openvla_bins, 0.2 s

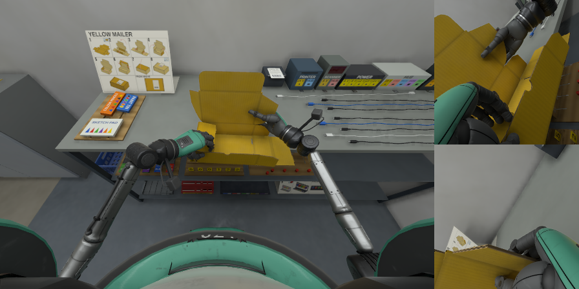R 132 -125 550, -96 -29 4, 22 -61 76, 0, tips 16 41 124, 22 53 121, 1 57 127, -14 61 123, -27 67 110. L -46 29 523, 25 32 92, -75 66 -3, 21, tips 18 -36 120, 20 -69 124, 4 -75 124, -13 -78 122, -27 -80 109. Base. Head 0 50. Camera 1360, 0 -60 -80

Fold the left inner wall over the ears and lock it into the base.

128 128 128 128 128 128 0 128 128 128 128 128 128 128 128 128 128 128 128 128 128 128 128 127 129 128 135 137 51 127 137 132 128 125 129 128 129 129 128 133 128 128 133 128 128 128 128 128 128
